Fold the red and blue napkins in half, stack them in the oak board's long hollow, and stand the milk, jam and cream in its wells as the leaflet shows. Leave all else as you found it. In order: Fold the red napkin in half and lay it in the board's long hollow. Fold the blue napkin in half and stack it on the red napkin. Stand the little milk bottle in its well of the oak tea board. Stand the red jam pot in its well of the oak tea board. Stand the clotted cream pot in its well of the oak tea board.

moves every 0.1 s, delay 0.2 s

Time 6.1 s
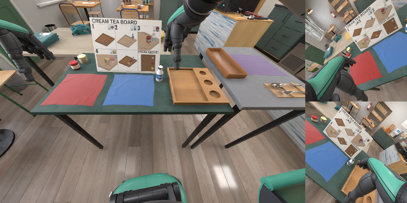C550 R519541332500600499483501599096t515488623i521606624m504606625r487607622l472604602e602522293 L419545319500600500517500401096t515512623i521394624m504394625r487393622l472396602e381544237

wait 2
Li501500500r500511501l500502501
Li502500500m501500500r500542494l502524507
Li502500500m502500500r502563467l506554496
Lr503550448l507561468
Ll505538455
Ll501511465
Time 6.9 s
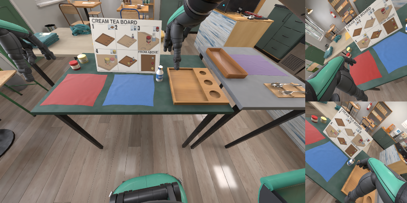C550 R519541332500600499483501599096t515488623i521606624m504606625r487607622l472604602e602522293 L419545319500600500517500401096t515512623i523395624m505394625r488450602l476439605e381544237

Ll500500486
Lr500499495l500499494
hold
Ri501500500r500489501l500498501 Lr500500498
Ri502500500m501500500r500458494l502476507 Lr500500499l500499499
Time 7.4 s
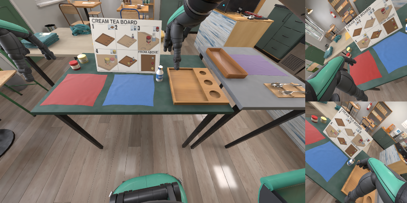C550 R519541332500600499483501599096t515488623i521606624m504606625r487607622l472604602e602522293 L419545319500600500517500401096t515512623i523394624m506394625r490460568l479462561e381544237

Ri502500500m502500500r502437467l506446496
Rm502500500r503450448l507440468
Rl505462455
Rl501489465
Rl500500486
